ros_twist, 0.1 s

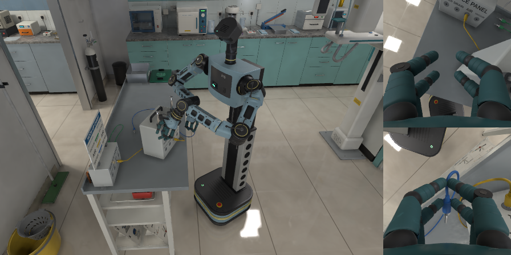R 253 -109 934, 4 -3 -100, 94 34 3, 0, tips 19 -8 132, 19 7 131, -19 12 131, -19 -13 131. L 557 69 1130, 53 -24 -81, -17 -97 17, 25, tips 19 21 131, 19 -21 131, -19 -21 131, -19 20 132. Base. Camera 951 1003 1928, -43 -68 -60, -84 54 -1

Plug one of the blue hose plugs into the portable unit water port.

right_twist: {linear: {x: 0.086, y: 0.083, z: -0.050}, angular: {x: 0.22, y: -0.24, z: 0.79}}
right_gripper: {position: 0.000}
right_thumb: {thumb_x: 0.000, thumb_y: 0.000, thumb_z: 0.000}
right_index: {index_x: 0.000, index_y: 0.000, index_z: 0.000}
right_middle: {middle_x: 0.000, middle_y: 0.000, middle_z: 0.000}
right_ring: {ring_x: 0.000, ring_y: 0.000, ring_z: 0.000}
left_twist: {linear: {x: 0.000, y: 0.000, z: 0.000}, angular: {x: 0.00, y: 0.00, z: 0.00}}
left_gripper: {position: 0.025}
left_thumb: {thumb_x: 0.000, thumb_y: 0.000, thumb_z: 0.000}
left_index: {index_x: 0.000, index_y: 0.000, index_z: 0.000}
left_middle: {middle_x: 0.000, middle_y: 0.000, middle_z: 0.000}
left_ring: {ring_x: 0.000, ring_y: 0.000, ring_z: 0.000}
cmd_vel: {linear: {x: 0.000, y: 0.000}, angular: {z: 0.00}}
